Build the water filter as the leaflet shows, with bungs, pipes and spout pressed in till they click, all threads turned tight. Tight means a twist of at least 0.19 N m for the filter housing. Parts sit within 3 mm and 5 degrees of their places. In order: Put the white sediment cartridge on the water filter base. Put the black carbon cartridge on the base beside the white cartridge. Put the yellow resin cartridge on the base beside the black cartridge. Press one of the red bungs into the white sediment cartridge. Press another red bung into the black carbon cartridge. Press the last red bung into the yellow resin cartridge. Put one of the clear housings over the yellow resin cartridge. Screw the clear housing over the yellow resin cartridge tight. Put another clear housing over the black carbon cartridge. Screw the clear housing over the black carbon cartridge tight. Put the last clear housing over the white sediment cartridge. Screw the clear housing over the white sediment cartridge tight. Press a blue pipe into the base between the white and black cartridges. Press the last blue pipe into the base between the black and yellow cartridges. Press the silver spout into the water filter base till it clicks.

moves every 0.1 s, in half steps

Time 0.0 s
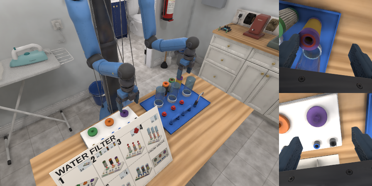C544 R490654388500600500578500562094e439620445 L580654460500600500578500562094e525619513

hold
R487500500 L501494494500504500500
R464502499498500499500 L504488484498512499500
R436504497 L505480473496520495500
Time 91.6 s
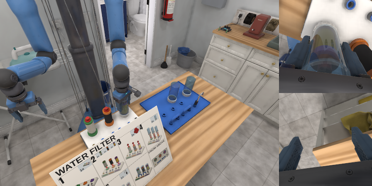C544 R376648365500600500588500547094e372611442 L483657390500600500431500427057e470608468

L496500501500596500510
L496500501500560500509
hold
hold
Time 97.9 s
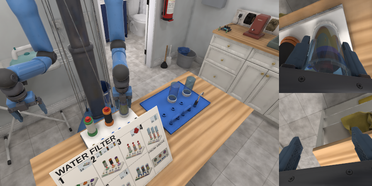C544 R376648365500600500588500547094e372611442 L482658390500600499600500503057e470608469

L497500497500600500500
L497500497500602500500
L496500499500602500500
L496500499500602500500
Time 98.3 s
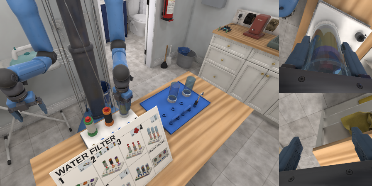C544 R376648365500600500588500547094e372611442 L483658390499600500574500433057e470608469

L496500499500600500500
L496500499501588498500
L498500499501576498500
L498500499501566498500
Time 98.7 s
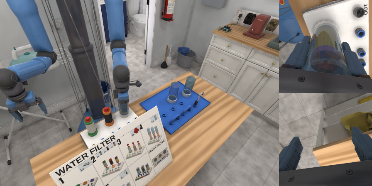C544 R376648365500600500588500547094e372611442 L482658390499600500515500401057e470608468

L498500499501554498500
L498500499501542498500
L498500499501532498500
L498500499501518498500
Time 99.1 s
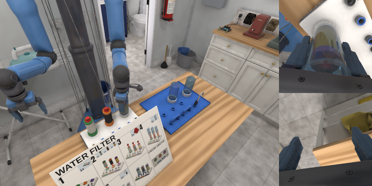C544 R376648365500600500588500547094e372611442 L482658390499600500483500401057e470608468

hold
L496500499500506500500
hold
L498500499500506500513
hold
L498502499
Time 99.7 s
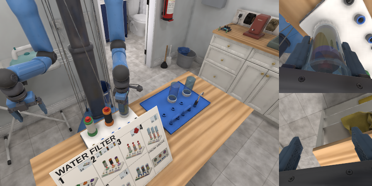C544 R376648365500600500588500547094e372611442 L482658390499600500482500402057e470608468

hold
hold
hold
hold
hold
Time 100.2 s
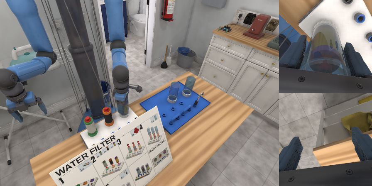C544 R376648365500600500588500547094e372611442 L482658390499600501480500402070e470608468

hold
L500478500
L500458500
L500448500
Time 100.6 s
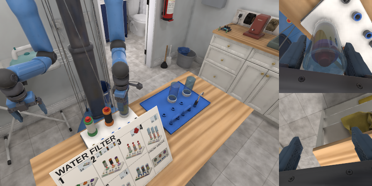C544 R376648365500600500588500547094e372611442 L482652390499600500480500402070e471608468

L500448500500498500503
L500456500498492499500
L502462501494488498500
L512458502488480498500
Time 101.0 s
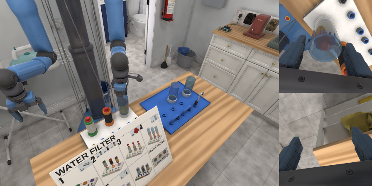C544 R376648365500600500588500547094e372611442 L483642390500600497487497401073e471608467

L524452504485474499500
L540456507485470499500
L554464508488468498500
L564478509492466499500
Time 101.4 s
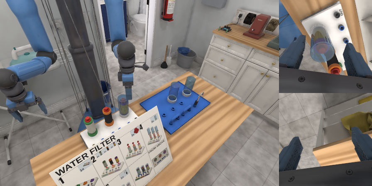C544 R376648365500600500588500547094e372611442 L493633392503599487510486401073e472609469

L566490510496466501500
L556498508499474502500
L544502506502480501500
L536504506502482501500
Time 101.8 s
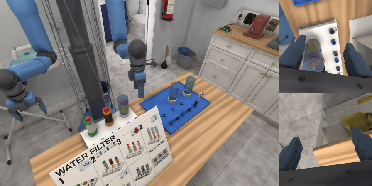C544 R376648365500600500588500547094e372611442 L505633393505599487530486406073e475608469

L537504508502482501500
L548506514504476501500
L561508520505468504500
L568508525503466503500
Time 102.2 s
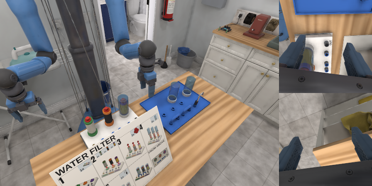C544 R376648365500600500588500547094e372611442 L516634397505599491549490413073e479607467

L568510529503466503500
L567510533503464503500
L564510536503464503500
L563508538504466501500
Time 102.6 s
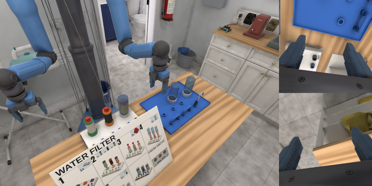C544 R376648365500600500588500547094e372611442 L531637404504600494571493430073e484607468

L562508540506466502500
L559510543505464504500
L559510543503464503500
L559508545503464503500
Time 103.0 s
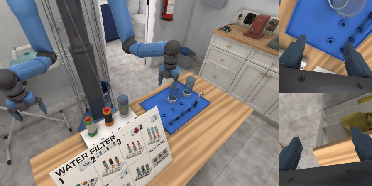C544 R376648365500600500588500547094e372611442 L545639414502600498588497452073e489606468

L559508545505466504500
L555508544503468503500
L549508542502468501500
L537506534500476500500
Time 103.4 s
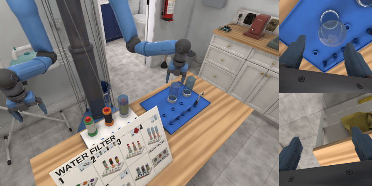C544 R376648365500600500588500547094e372611442 L556641423500600500597500475073e495604469

L524502523500484500500
L513500513
L503500503501498498500
hold
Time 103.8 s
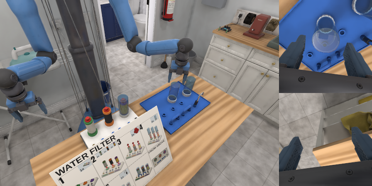C544 R376648365500600500588500547094e372611442 L559641426500600500598500480073e496604470

hold
L500520500
L500542500
L500552500
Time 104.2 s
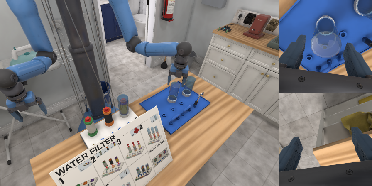C544 R376648365500600500588500547094e372611442 L559648426500600500598500480073e495604471

L500554500
L500556500
L500554500
L500544500
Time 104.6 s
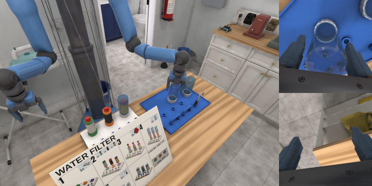C544 R376648365500600500588500547094e372611442 L559660425500600500598500480073e494605472

L500532500500500500479
L500518500
hold
hold
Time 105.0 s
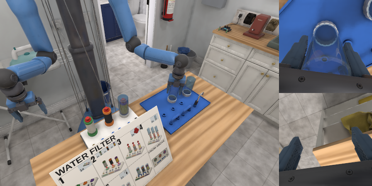C544 R376648365500600500588500547094e372611442 L559663425500600500598500480058e494605472

L500500500
hold
hold
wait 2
L500486500498498499500
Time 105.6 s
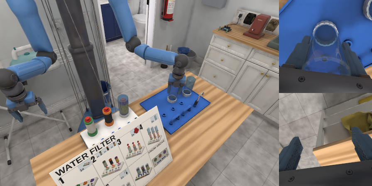C544 R376648365500600500588500547094e372611442 L559663425500600500598500481056e494605472

L500470500498494499500
L494454498497486501500
L487440494497476501500
L473432487497468501500
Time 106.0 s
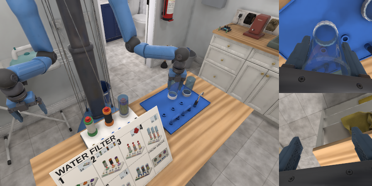C544 R376648365500600500588500547094e372611442 L557652424500600498600500495056e493605472

L460430480496466501500
L449436476494464500500
L443444475494464500500
L439452475488466498500
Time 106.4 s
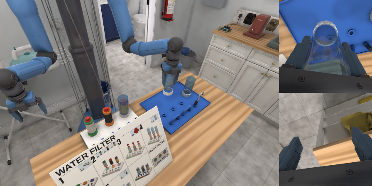C544 R376648365500600500588500547094e372611442 L546638419502600493598499522056e489607472

L436458478485468495500
L434464478484468497500
L431466474484468499500
L429468472485468501500
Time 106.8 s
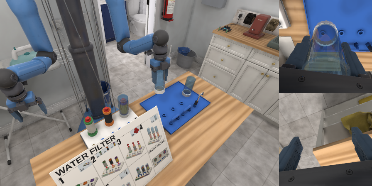C544 R376648365500600500588500547094e372611442 L530630414508598482589501546056e480609477

L430470470485466506500
L431474468485466508500
L431476468486466510500
L429476468487466513500
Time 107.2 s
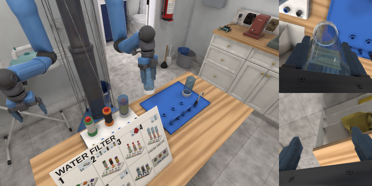C544 R376648365500600500588500547094e372611442 L514624407508596474573512567056e474610479

L429476466487468513500
L431478466489468513500
L431478468489468515500
L429478466490468516500
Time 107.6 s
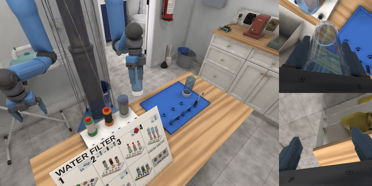C544 R376648365500600500588500547094e372611442 L499619399506594468553525581056e472610479

L429478466492468516500
L429478466492466516500
L430482464492466516500
L428486463494468517500
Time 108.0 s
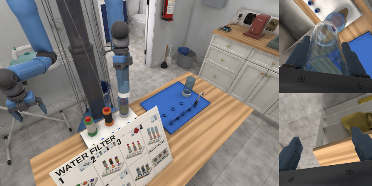C544 R376648365500600500588500547094e372611442 L483615391503593464527534590056e470610475

L426490462498468518500
L429500461502468518500
L434510459507468517500
L445526463510470514500
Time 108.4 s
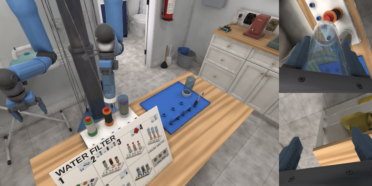C544 R376648365500600500588500547094e372611442 L467616382500595468499532595056e467608467

L459538471513474511500
L479532482513480506500
L495520490511488504500
L499510496
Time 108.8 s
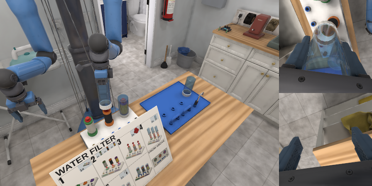C544 R376648365500600500588500547094e372611442 L463623378500597477485523596056e466606461

hold
L499498502500500500500
hold
L500500500
L501510498504500499500
